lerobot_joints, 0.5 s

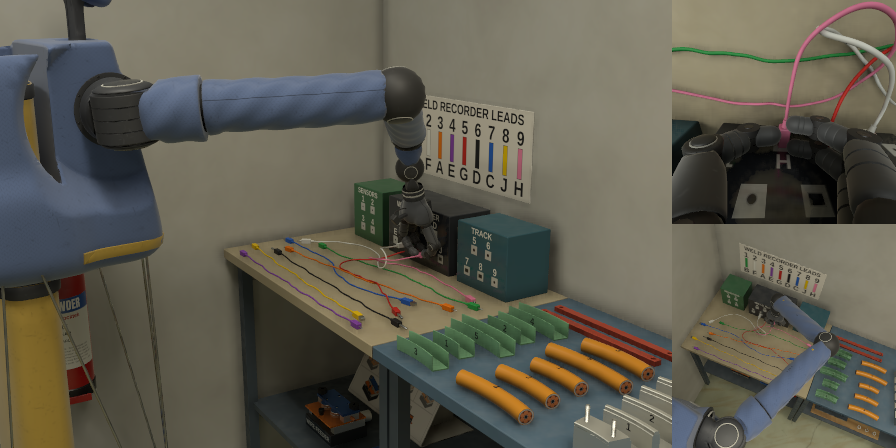R joints 95 31 -114 87 -60 -4 58, 907 -175 42, 22 5 -97, 2 100 6, 5, tips 0 -15 158, 15 12 160, -15 14 160. Torso joints 770. Base. Camera -503 -1916 739, 52 81 -26, 84 -55 -2
{"j1.pos": 94.9, "j2.pos": 31.2, "j3.pos": -113.6, "j4.pos": 87.4, "j5.pos": -59.7, "j6.pos": -3.9, "j7.pos": 57.6, "grip.pos": 4, "thumb_x.pos": 0.0, "thumb_y.pos": -14.9, "thumb_z.pos": 158.3, "index_x.pos": 15.2, "index_y.pos": 11.6, "index_z.pos": 159.7, "middle_x.pos": -15.2, "middle_y.pos": 14.4, "middle_z.pos": 159.6, "t1.pos": 769.7, "forward.pos": 0.0, "left.pos": 0.0, "turn_left.pos": 0.0}

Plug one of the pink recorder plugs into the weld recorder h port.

{"j1.pos": 94.9, "j2.pos": 31.2, "j3.pos": -113.5, "j4.pos": 87.4, "j5.pos": -59.8, "j6.pos": -3.8, "j7.pos": 57.6, "grip.pos": 17, "thumb_x.pos": 0.0, "thumb_y.pos": -25.6, "thumb_z.pos": 158.9, "index_x.pos": 15.2, "index_y.pos": 23.9, "index_z.pos": 159.7, "middle_x.pos": -15.2, "middle_y.pos": 23.6, "middle_z.pos": 160.0, "t1.pos": 769.6, "forward.pos": -0.1, "left.pos": 0.1, "turn_left.pos": 0.0}
